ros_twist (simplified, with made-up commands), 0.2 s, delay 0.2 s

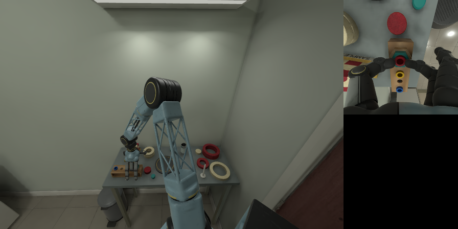R 621 -81 946, 0 0 -100, -70 71 0, 22, tips 0 -25 158, 30 94 177, 0 20 160, -30 94 177. Camera 4 139 1722, 62 -62 -48, -71 -71 0

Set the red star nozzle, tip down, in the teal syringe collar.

twist: {linear: {x: 0.000, y: 0.000, z: 0.000}, angular: {x: 0.00, y: 0.00, z: 0.00}}
gripper: {position: 0.025}
thumb: {thumb_x: 0.000, thumb_y: -0.005, thumb_z: 0.001}
index: {index_x: 0.000, index_y: 0.000, index_z: 0.000}
middle: {middle_x: 0.000, middle_y: 0.006, middle_z: 0.001}
ring: {ring_x: 0.000, ring_y: 0.000, ring_z: 0.000}
